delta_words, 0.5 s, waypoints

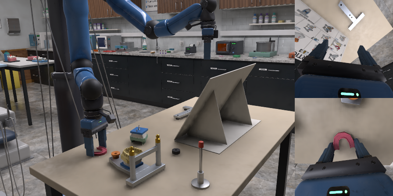R -201 424 915, 0 100 0, -45 0 -89, 64. L 272 138 1265, 0 100 0, 22 0 98, 94. Base. Camera 439, -1 25 97, 100 4 0

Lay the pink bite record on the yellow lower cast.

R right 3 up 20 near 4 ccw 4 close 10 L right 0 B500500500
